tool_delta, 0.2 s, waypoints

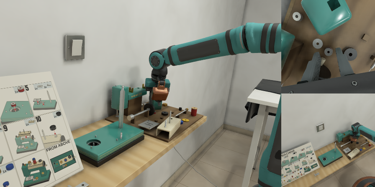R 95 342 1087, -2 98 20, 100 0 9, 32. Base. Camera 405, 2 27 96, 100 -7 0

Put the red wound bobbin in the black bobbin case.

R497499511 B500500500
